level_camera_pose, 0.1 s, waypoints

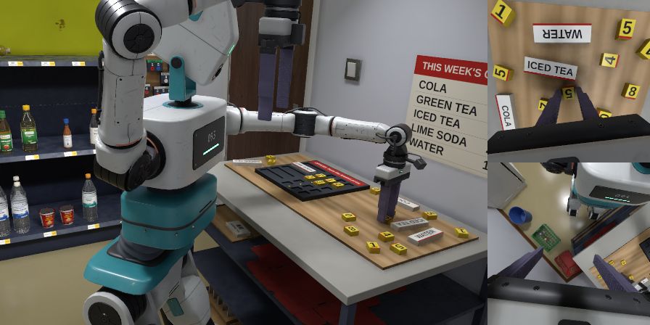R 68 160 840, 0 100 0, 31 0 95, 128. L 470 554 1224, 0 100 0, -74 0 -67, 40. Base. Camera 584, 2 31 95, 100 -5 0
R517540460500600500531500595128 L618638556500600500426500433040 B500500500

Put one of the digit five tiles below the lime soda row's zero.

L618639556501600500426500433000
